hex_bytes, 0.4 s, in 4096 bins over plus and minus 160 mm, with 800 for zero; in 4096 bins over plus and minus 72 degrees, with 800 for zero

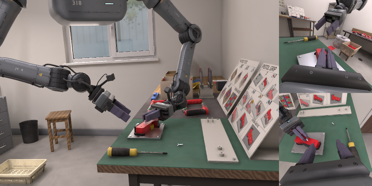R -66 236 887, 77 64 1, 2 0 -100, 68. L 13 281 989, -75 13 -64, -65 -2 76, 8. Base. Camera 350, -1 17 99, 100 6 0

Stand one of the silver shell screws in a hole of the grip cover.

8008008008008008004617CB803809800800800F20800800800
